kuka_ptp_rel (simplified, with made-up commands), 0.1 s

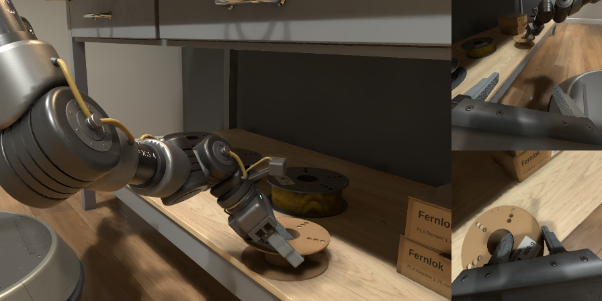R joints 13 34 -44 88 18 -61 -118, 545 -394 46, 58 -35 -74, -51 -86 1, 60. L joints 49 43 -132 114 40 -9 -158, 338 91 137, 40 -83 -38, -91 -33 -25, 110. Torso joints 362. Camera 60 -935 404, 53 81 -25, 84 -54 0

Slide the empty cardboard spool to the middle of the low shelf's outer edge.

R: GRIP(78.9)
